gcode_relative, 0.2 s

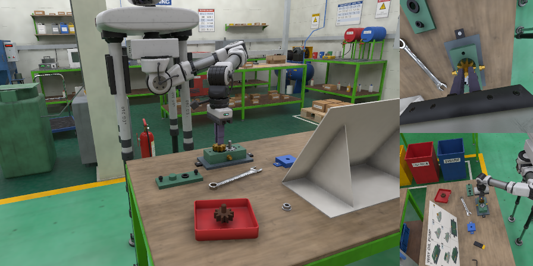R 595 131 83, 0 0 -100, -100 -1 0, 11. Base. Camera 1435 -237 414, -90 31 -31, 34 94 -3

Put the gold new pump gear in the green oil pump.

G91 G1 X-0.8 Y0.6 Z-5.7 A0.0 B0.0 C-0.5 S0.0
